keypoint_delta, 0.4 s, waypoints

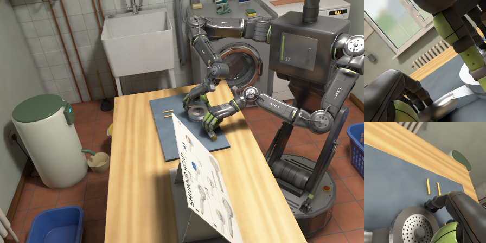R -12 854 1264, 0 100 0, -97 0 23, 96, tips 15 -13 123, 24 105 125, 6 106 125, -10 40 62, -21 39 57. L 31 869 1144, -47 87 -14, 83 49 26, 19, tips 16 -28 124, 22 -62 125, 4 -62 125, -12 -61 122, -27 -58 110. Base. Camera 1766, -6 58 81, 100 10 0

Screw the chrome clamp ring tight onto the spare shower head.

R498501499481499588521500412t500501500i500500500m500500500r500500504l501500502 L500503500488492497513507504t501475491i499518493m500510495r500504499l500500500 B500500500
